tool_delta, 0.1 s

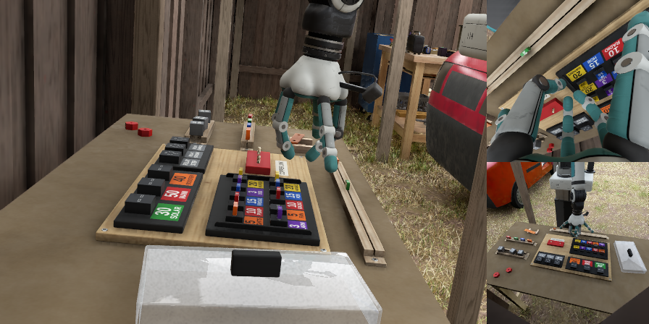R 108 214 886, -11 99 0, -99 -11 4, 21, tips 0 -19 147, 111 -36 131, 10 15 147, -11 15 146, -109 -36 132. Base. Camera 1153, 2 26 96, 100 -8 0

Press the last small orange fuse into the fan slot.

R453477497503500500501t500500500i501500499m500500500r499501501l497499498 B500500500
